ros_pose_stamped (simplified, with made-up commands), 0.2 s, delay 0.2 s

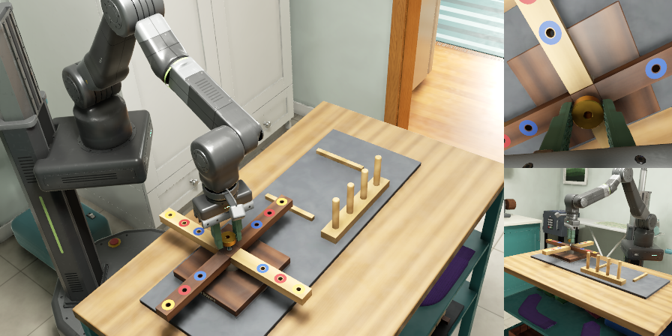R 408 -537 120, 0 0 -100, -90 -43 0, 32. Camera 485 -1423 1013, -1 78 -63, 100 -4 -8
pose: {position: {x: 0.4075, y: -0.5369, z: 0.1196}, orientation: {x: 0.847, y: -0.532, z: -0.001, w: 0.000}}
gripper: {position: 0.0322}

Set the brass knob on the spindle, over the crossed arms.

pose: {position: {x: 0.4070, y: -0.5369, z: 0.1167}, orientation: {x: 0.847, y: -0.532, z: 0.000, w: 0.001}}
gripper: {position: 0.0002}
